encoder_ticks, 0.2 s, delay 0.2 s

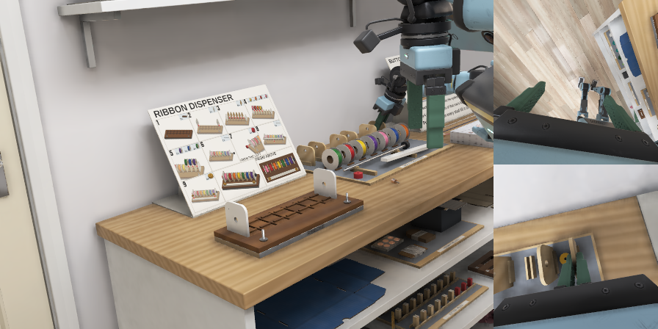R joints 138 105 -98 57 -93 63 -6, 283 -900 51, 36 -34 -87, -68 -73 0, 6. L joints 18 132 48 107 137 -98 45, 393 284 319, 0 0 -100, 0 -100 0, 110. Torso joints 303. Base. Camera 581 1113 523, 8 -96 -28, -99 -6 -8
3615,3245,937,2696,986,2767,1985,6,2251,3553,2598,3271,3605,933,2562,110,303,0,0,2048

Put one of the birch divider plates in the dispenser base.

3608,3243,969,2697,973,2790,1986,0,2251,3553,2598,3271,3605,933,2562,110,303,0,0,2048
